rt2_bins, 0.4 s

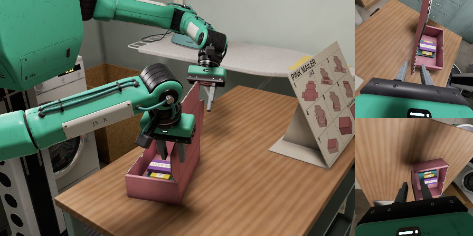R 626 -149 170, -8 30 -95, -99 -17 3, 34. L 578 132 167, 9 -63 -77, -98 -17 3, 34. Base. Camera 987 -801 633, -42 79 -44, 89 45 -5

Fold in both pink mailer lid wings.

0 129 128 128 128 128 128 177 129 128 127 128 128 128 175 128 128 128
